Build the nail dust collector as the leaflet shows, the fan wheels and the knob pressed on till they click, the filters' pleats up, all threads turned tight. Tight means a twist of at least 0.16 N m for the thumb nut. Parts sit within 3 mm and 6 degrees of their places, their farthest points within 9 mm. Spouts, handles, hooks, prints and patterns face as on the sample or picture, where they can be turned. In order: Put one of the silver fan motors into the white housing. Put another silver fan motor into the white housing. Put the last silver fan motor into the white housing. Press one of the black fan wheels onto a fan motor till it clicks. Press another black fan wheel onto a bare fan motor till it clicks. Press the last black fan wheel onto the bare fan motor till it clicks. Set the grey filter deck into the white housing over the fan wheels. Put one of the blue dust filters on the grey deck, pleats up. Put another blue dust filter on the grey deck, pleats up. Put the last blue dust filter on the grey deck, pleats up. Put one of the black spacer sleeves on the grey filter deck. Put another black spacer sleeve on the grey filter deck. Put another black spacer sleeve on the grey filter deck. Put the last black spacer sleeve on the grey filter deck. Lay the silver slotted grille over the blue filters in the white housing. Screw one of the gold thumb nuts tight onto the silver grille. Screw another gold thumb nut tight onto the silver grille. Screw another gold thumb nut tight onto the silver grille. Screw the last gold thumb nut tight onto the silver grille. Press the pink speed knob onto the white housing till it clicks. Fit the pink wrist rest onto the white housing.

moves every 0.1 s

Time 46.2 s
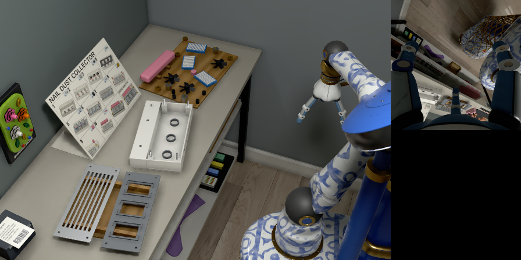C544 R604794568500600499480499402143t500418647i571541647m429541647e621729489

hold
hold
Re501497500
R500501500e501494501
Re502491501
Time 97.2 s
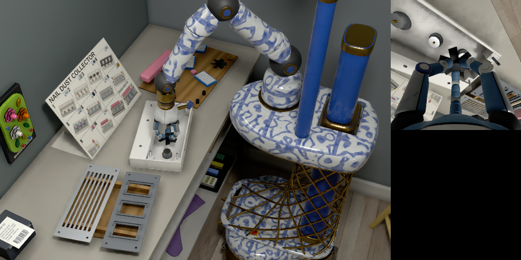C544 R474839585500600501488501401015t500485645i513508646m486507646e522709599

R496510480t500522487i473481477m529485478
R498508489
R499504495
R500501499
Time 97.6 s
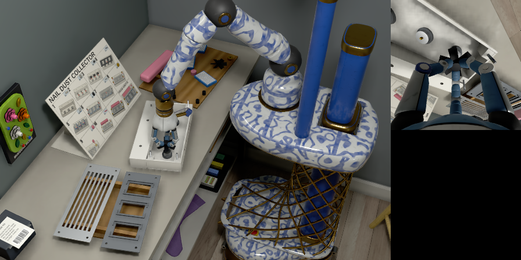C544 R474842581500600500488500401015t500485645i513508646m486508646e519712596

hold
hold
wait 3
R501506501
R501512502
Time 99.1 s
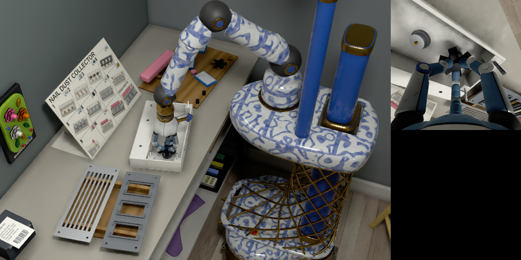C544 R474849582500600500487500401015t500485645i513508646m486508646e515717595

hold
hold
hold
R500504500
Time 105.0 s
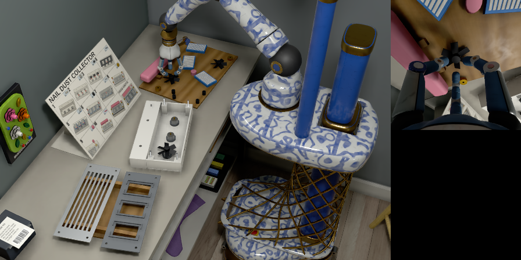C544 R472848691500600500511500401033t500476646i521512647m479512646e521729659

R500511501
R501511501
R501510500
R500508500
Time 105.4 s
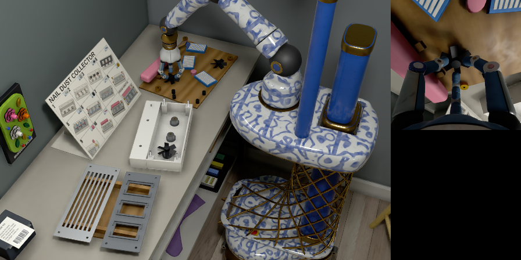C544 R472853691500600500511500401033t500476646i521512647m479512646e520732660

R500505500
R500503500
hold
hold
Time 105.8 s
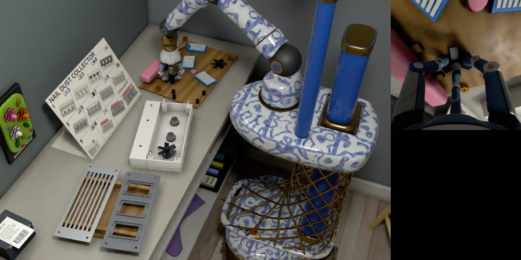C544 R472855691500600500511500401033t500476646i521512647m479512646e520733660

R500500500
hold
Rt500502500i497498500m502499500
Rt500508500i492495500m507496500
Rt500512500i489494500m510494500
Rt500511500i495497499m509494500
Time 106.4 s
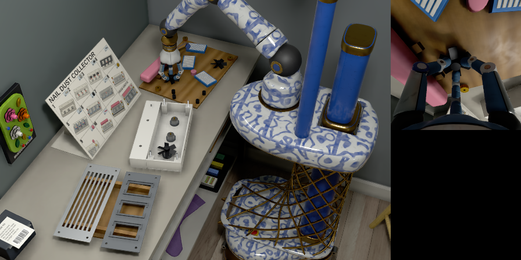C544 R472855691500600500511500401020t500482647i515509647m484509647e520733660

Rt500499500m505497500
Rt500509495i487492492m512493493
Rt500518489i475485484m522487484
Rt500520489i475486483m523487483
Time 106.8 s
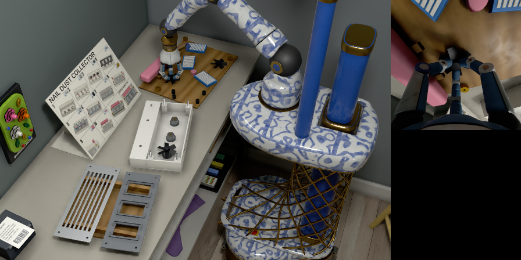C544 R472855691500600500511500401016t500484646i514507647m487508647e520733660

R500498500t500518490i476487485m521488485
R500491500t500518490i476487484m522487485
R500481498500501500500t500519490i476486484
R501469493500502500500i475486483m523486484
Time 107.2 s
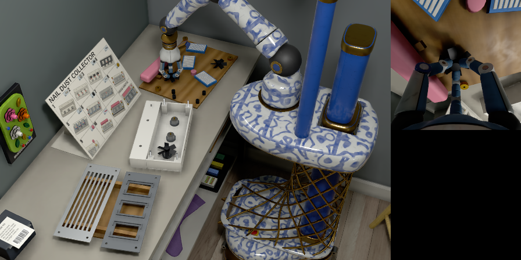C544 R472851691500600500510500401015t500484646i513508646m487508646e521730659

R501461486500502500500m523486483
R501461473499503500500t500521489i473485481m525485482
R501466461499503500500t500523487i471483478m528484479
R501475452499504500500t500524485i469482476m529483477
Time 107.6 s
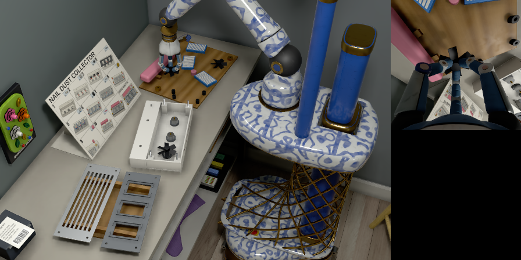C544 R473836681500600500506500400015t500485646i514506646m487509646e526717651

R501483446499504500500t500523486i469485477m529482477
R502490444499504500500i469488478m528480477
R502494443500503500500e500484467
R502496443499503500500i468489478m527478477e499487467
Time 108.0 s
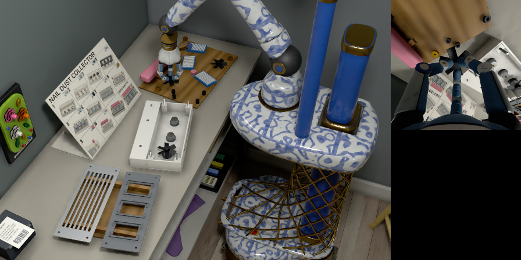C544 R474830658499600500501500400014t500485645i514504646m488510646e528708637

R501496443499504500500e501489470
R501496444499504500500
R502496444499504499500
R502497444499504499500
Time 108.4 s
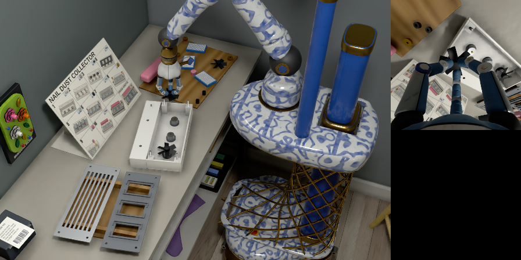C544 R475829637499600500496500400014t500485645i513504646m487510646e528704625

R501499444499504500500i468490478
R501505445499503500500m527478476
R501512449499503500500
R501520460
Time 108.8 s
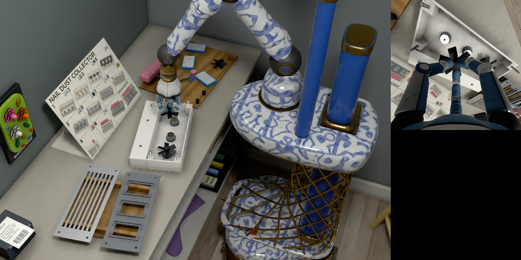C544 R476831611500600500490500401014t500485645i512505646m486509646e527704614

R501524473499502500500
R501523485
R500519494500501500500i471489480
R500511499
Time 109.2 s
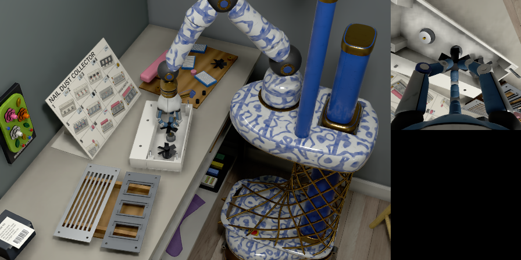C544 R476840603500600500487500401014t500486645i509507645m482506647e521709609

Rt500517491i480491487m527486482
Rt500515492i484491489m527489484
Ri486490490
Rm531489481
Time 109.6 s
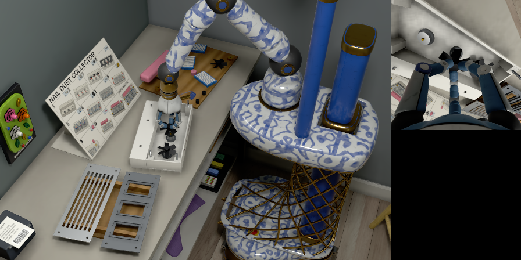C544 R477841603500600500487500401015t500486645i507509645m481506647e520709609

hold
Rt499516492i484489489m531487480
Ri482488488
Rt499516491i481488487m531486479
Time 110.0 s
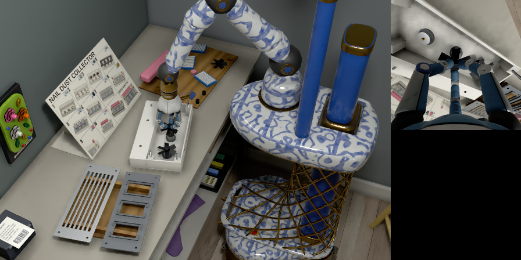C544 R477841603500600500487500401014t500486645i509508646m483508647e520709609

Rt499516491
R500501500499500501500t499514492i483489488m529487481
R502506500494500505500t499514493
R504510500490500508500
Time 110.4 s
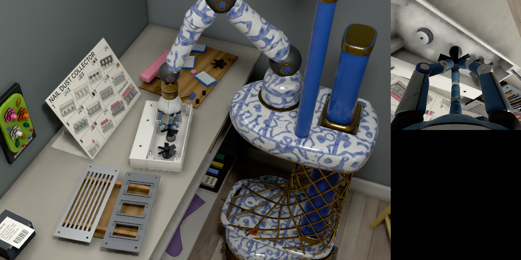C544 R476842603499600499488498401014t500486645i510508646m484509647e520709612

R503510501492500506500t499515492i480489487m528485480
R501508500t499518490i476489483m529482477
R500507499t499519489i473489482m529480476
R500505500t499519489
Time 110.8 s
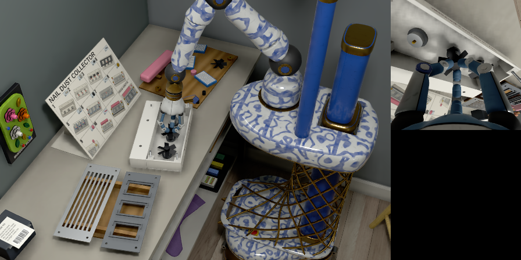C544 R477846603492599490488489401012t500486645i510505645m488511645e519711618

R500504501t499514493i482494490m522482484
R500506500t499517491i480492487m524480480
R499507500t499519489i477491484m526478477
R499509501t499521488i474489482m528476474
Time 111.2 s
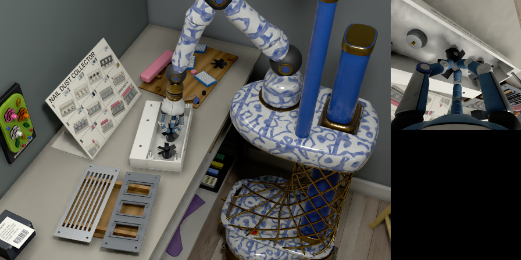C544 R478846603492599490488489401012t500487645i510505645m489511645e518711618

Rt500521487i473485478m527480479
hold
hold
R499500501
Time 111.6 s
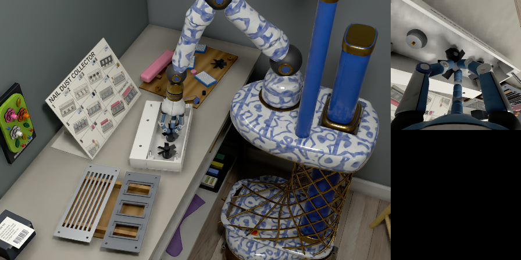C544 R478846603492599490488489401011t500488644i510506645m489512645e518711618

R498492501
R498488499503500498500
R499488498505500496500
R499491497507500495500
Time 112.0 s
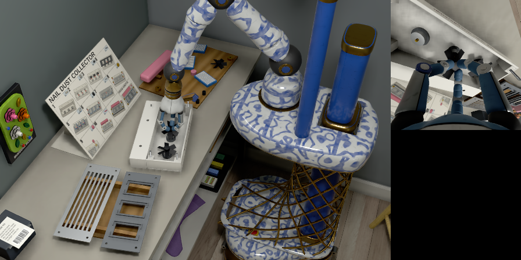C544 R477843602495600493487492401011t500487644i510506646m490513645e520709614

R498493498507500495500e501499476
R499495499e500500483
Re500500493
hold
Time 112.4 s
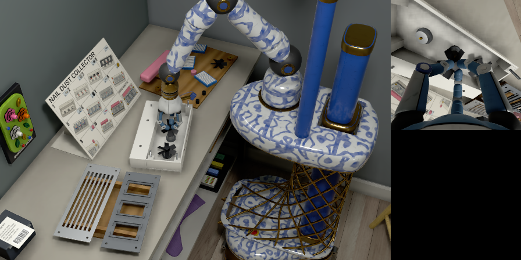C544 R477841602499600499487499401011t500488644i510506646m490513645e521709608

R500500500
hold
hold
Ri473484477m525478479
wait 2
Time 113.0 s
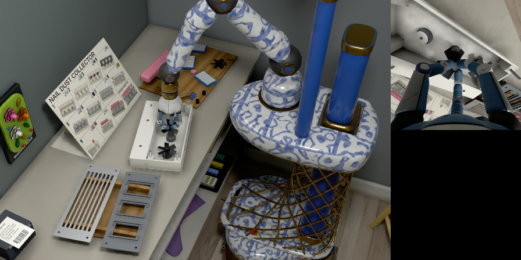C544 R477841602499600499487499401011t500487644i510505646m490512645e521709608

R498495500500500499500
R494491501499500497500
R486494502496500494500
R479500503494501492500
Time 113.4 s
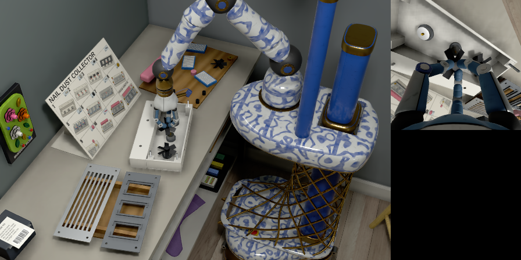C544 R473839602505600496487496401011t500487644i510505646m490512645e520710610

R476502503493500491500
R477502503493500490500
R478502503493500490500
R478502502493500490500
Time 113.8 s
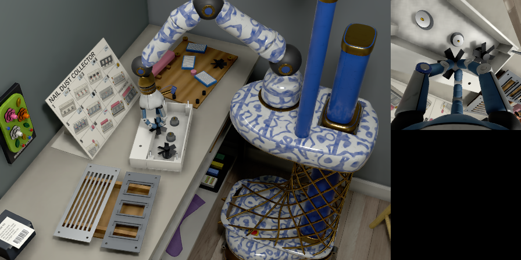C544 R463839603520597486486488402011t500487644i510505646m490512645e511720617

R478502502494500491500
R478503502494500491500
R478504502494501491500
R480506502494501492500
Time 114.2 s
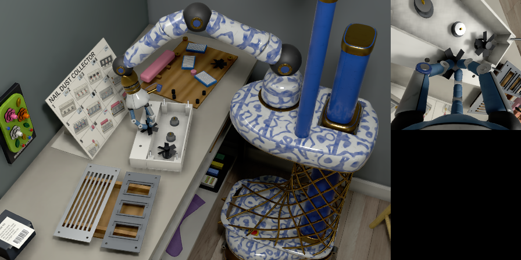C544 R454840603533592477483482403011t500487644i510505646m490512645e502734621

R488508502m525477479
R496509501
R500505500
hold
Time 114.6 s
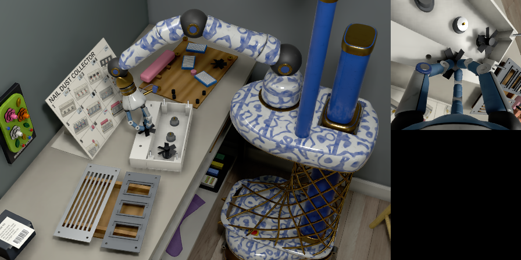C544 R453842604535590475483480404011t500487644i510505646m490512645e499741622

hold
Rt500511495i485492490m514488491
R500501499t500501500i499500500m501500500
Rt500499500i501501500m499500500
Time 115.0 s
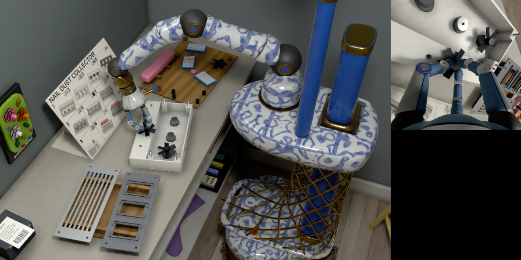C544 R452842604535590475483480404013t500486645i511506646m489513646e499741622

R500499499t500499499i502501500m499500500
R500495500501499501500t500498499i502501500m498500499
R501490499502497504500t500498499i503502500m498501499
R501489499505494509500t500492501i509505501m492501500
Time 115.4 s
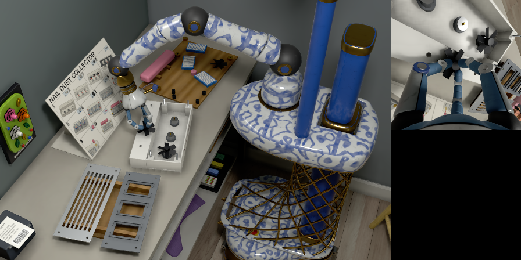C544 R452840603532592478486481403018t500483644i513507646m487514645e500738621

R502491498508492513500t500492502i508505501m492500501
R502493498510491515500t500494502i507504501m494499501
R502494498510490516500m497498501
R501494498509490517500
